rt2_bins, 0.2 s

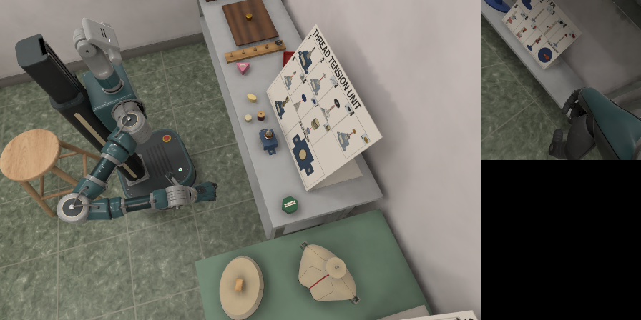R 194 -423 506, 0 0 -100, 99 13 0, 17, tips 17 24 106, 17 70 108, 7 44 74, -10 40 66, -21 39 59. Base. Camera 190 -891 1690, 16 42 -89, 90 -44 -5

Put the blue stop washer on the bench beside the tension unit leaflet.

0 128 128 115 128 128 128 208 128 128 128 128 128 128 128 128 128 128 128 128 128 128 128 128 128 128
